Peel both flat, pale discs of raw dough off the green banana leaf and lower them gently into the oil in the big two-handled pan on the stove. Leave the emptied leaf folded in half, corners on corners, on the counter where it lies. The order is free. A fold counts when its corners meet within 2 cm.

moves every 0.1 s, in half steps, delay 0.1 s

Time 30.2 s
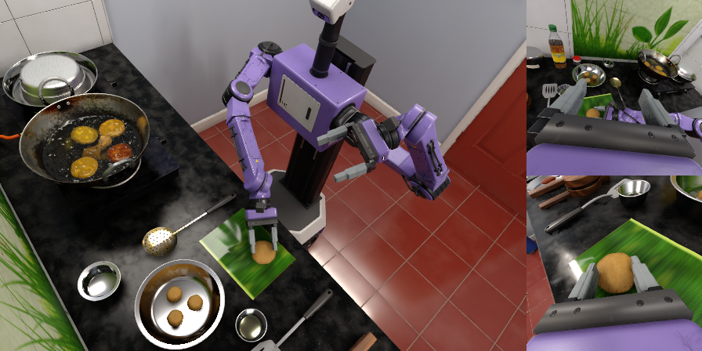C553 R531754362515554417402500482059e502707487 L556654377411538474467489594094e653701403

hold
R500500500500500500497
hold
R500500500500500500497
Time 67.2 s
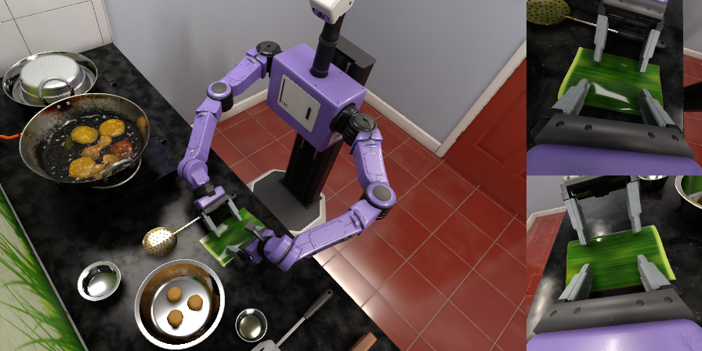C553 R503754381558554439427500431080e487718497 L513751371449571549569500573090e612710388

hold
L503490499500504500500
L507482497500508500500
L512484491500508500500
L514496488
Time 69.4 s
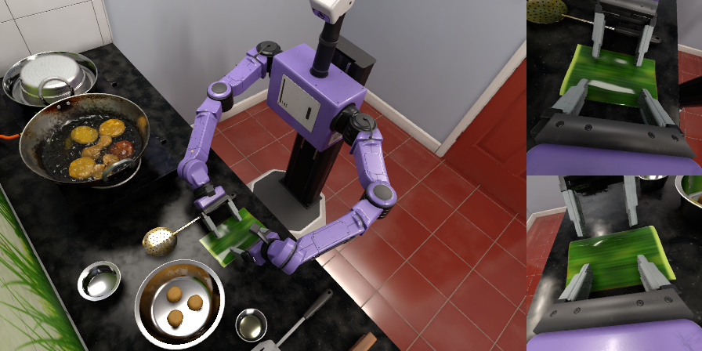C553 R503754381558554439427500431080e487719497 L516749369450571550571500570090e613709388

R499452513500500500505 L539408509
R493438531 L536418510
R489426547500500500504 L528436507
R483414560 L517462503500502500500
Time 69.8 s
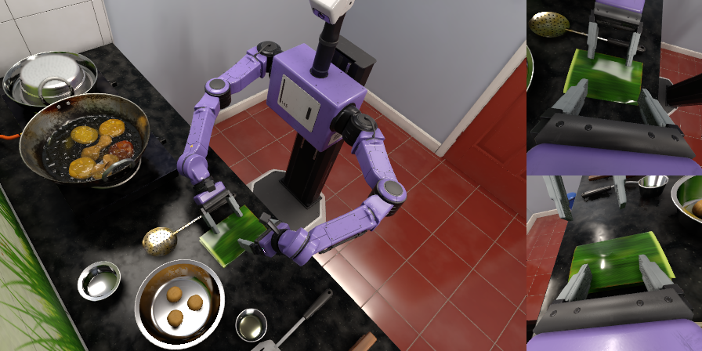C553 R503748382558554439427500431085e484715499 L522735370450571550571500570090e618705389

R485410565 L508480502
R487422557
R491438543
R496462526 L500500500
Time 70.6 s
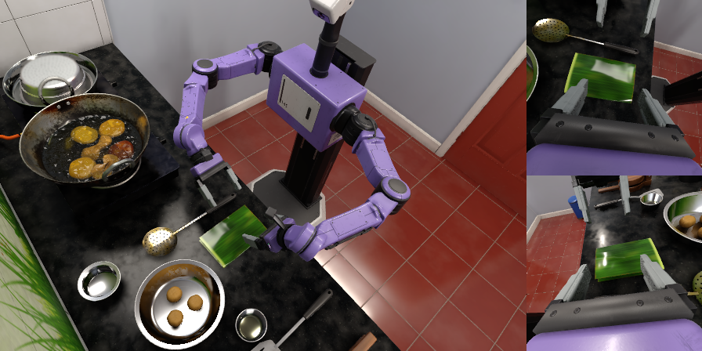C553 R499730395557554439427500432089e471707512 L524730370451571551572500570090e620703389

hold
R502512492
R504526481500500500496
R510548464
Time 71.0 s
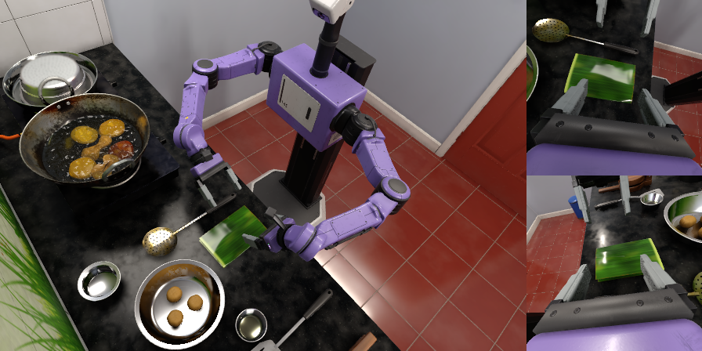C553 R500730395558554439427500431089e472707512 L524730370451571551572500570090e620703389

R512564449500500500496 L500504500
R514576441 L498518503
R515576439 L495538509
R512570452 L493566517e512532500
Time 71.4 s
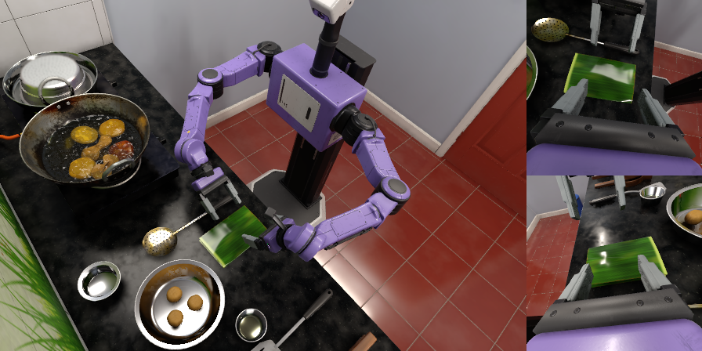C553 R501738388558554439428501431081e477711505 L524731371451571551572500570090e620704389

R509558466 L490586520e512538500
R505548480 L490592520e509534501
R502542489 L490584520
R500536496 L494568515
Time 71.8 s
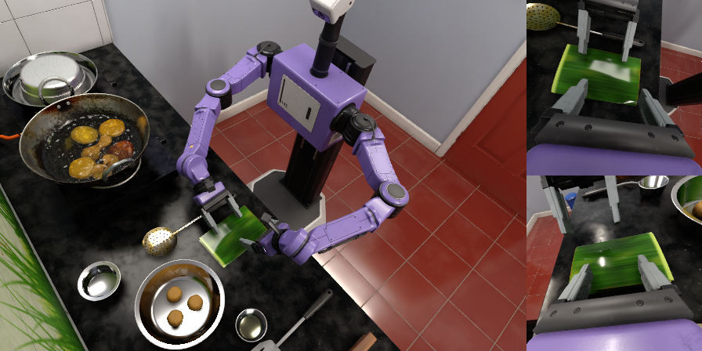C553 R503749381558554439428500431081e486716497 L522744373451571551572500570090e621708389

R500532500499500502497 L497552510
R500524500 L500542504
L500534500
L500524500
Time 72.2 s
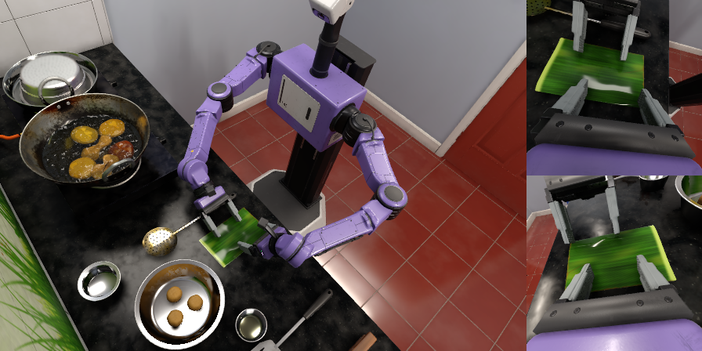C553 R503754381558554439428500431078e487719497 L522753375451571551572500570090e621711389

L500510500
L500490500
R500504500500500500503 L498478496
L485470486
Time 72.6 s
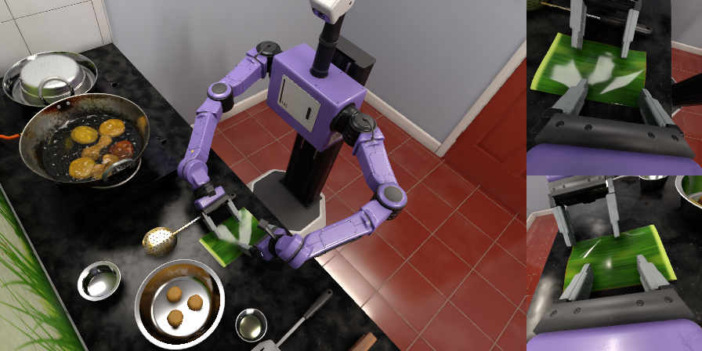C553 R503754381558554439427500431078e487719497 L522755375451571551572500570090e621712389

L472470472
L457480458
L447490448
L446498447
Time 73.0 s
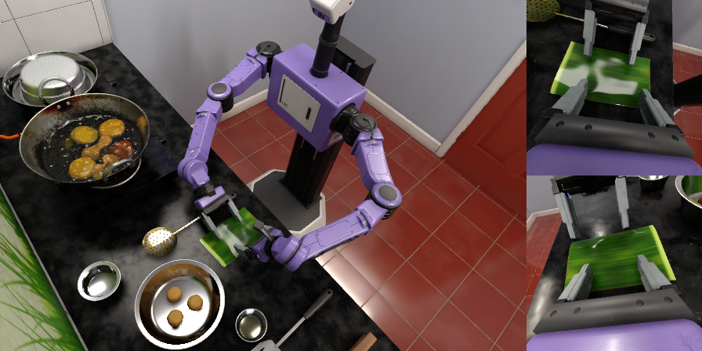C553 R503754381558554439427500431080e487719497 L518750372451571551572500570090e616710389

R498504499502500501500 L450504452
L464512467
L477522480
R500504500 L490530489
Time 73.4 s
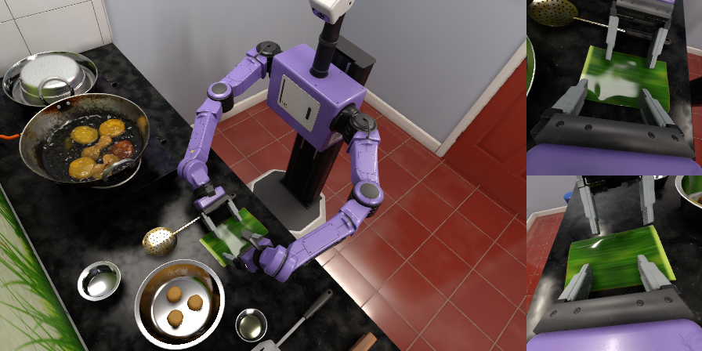C553 R503754381558554439427500431080e487719497 L510751364451571551572500570090e603710389

L496530495
L498524499
hold
hold
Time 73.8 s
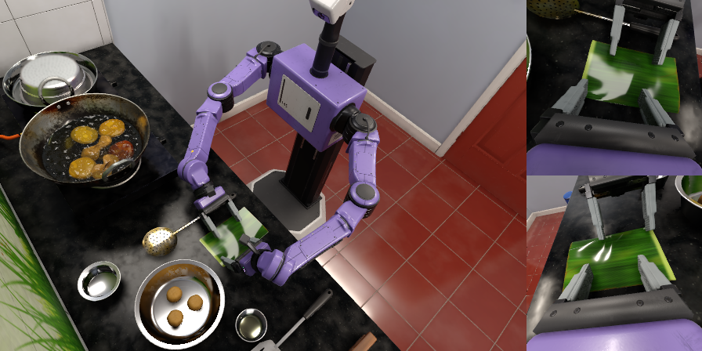C553 R503754381558554439427500431081e487719497 L509755363451571551572500570090e600712389

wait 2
L498494499
L500482500
L503468499
R500502500 L506456501
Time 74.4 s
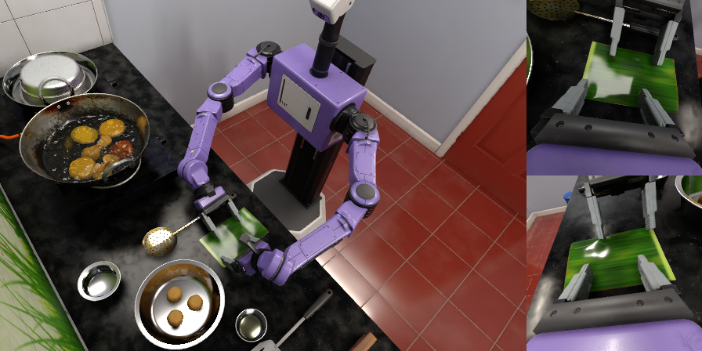C553 R503754381558554439427500431080e487719497 L509753363451571551572500570090e600711389

R500492500 L517442503
R499478502 L527426505
R495464504 L536414505
R491452511500500500504 L542406508
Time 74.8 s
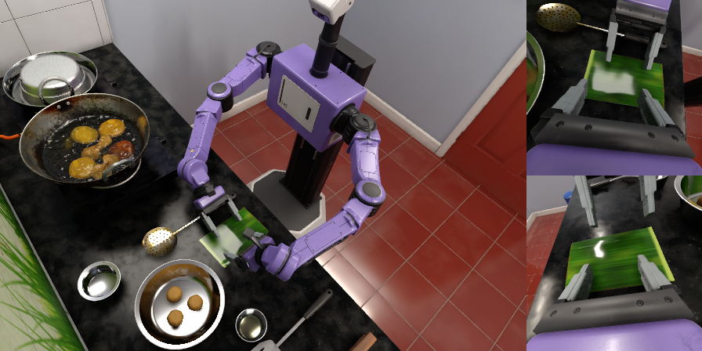C553 R503753381558555439427500431081e487719497 L512744363451571550572500570090e603708389

R479438524 L536418510
R467426536500500500504 L528436507
R455414545 L516462505
R451412548
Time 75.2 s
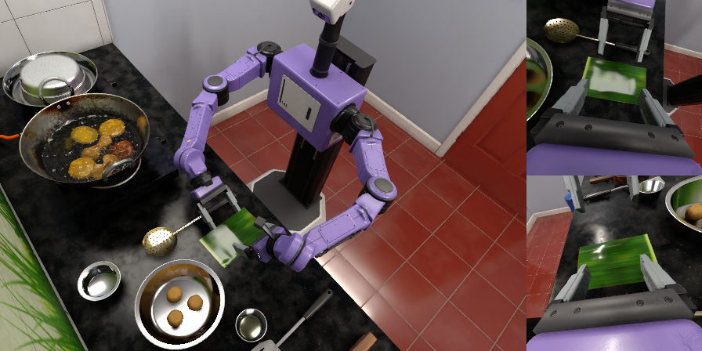C553 R499743385557555439427500431089e482714500 L518732364450571550571500570090e609703389

R459422541e465454540
R470438531e476464528
R483464520
R491482511
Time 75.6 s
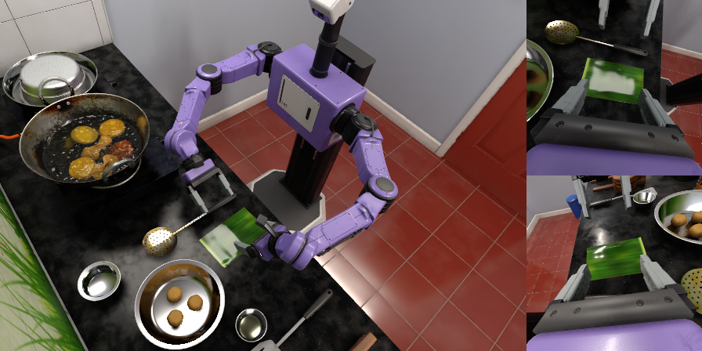C553 R494732390557555439427500431089e476708506 L518730364451571551572500570090e610702389

hold
hold
hold
hold
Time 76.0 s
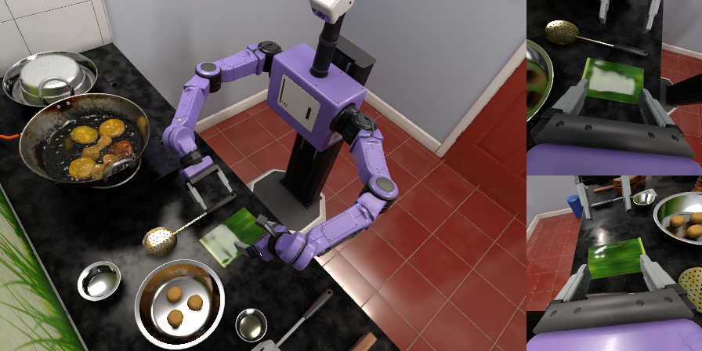C553 R492730392558555439427500431089e475706508 L518730364451571551572500570090e610702389

hold
hold
hold
hold
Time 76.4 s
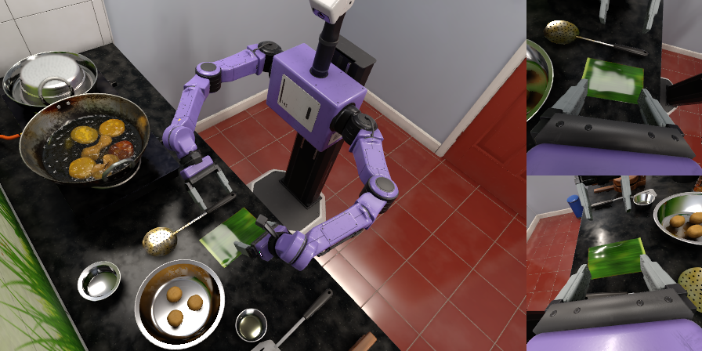C553 R492730392558555439427500431089e475706508 L518730364451571551572500570090e610702389

hold
hold
hold
hold
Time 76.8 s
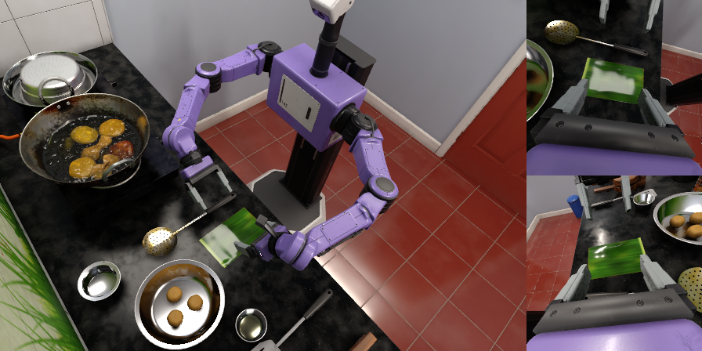C553 R492730392558555439427500431089e475706508 L518730364451571551572500570090e610702389

done
